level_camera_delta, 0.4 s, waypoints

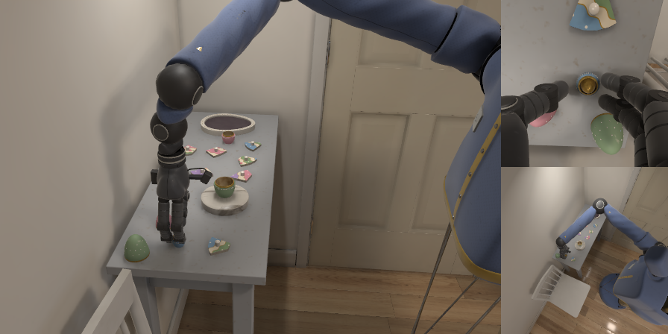R -167 652 844, 0 100 -1, -9 -1 -100, 38, tips 0 -31 177, 15 29 178, -15 30 178. Base. Camera 701, 0 50 87, 100 -1 0

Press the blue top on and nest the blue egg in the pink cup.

R498472512500500500511t500495500i500506500m500506500 B500500500
